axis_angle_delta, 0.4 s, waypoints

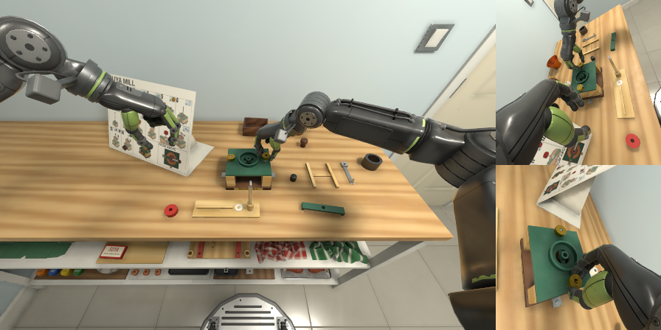R 534 -61 106, 2 -1 -100, 65 76 1, 20, tips 15 29 124, 24 64 126, 7 64 125, -10 43 56, -22 42 51. L 430 211 242, -1 0 -100, -43 90 1, 35, tips 15 -22 124, 24 -72 125, 6 -72 125, -10 -40 66, -21 -39 60. Base. Head 0 46. Camera 104 1 499, 70 0 -72, 0 -100 0

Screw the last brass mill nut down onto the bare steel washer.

right position: -0.1 0.1 -0.2; rotation: 0.00 0.00 -1.00 12.8; gripper: 0.5; thumb: 0.1 1.1 -0.3; index: -0.1 -0.7 -0.2; middle: 0.0 -0.4 -0.1; ring: 0.0 0.0 0.0; little: 0.1 0.0 0.0
left position: 0.0 0.0 0.0; thumb: 0.0 0.0 0.0; index: 0.0 0.0 0.0; middle: 0.0 0.0 0.0; little: 0.0 0.0 0.0
base: 0.0 0.0 0.0
head: 0.1 0.0
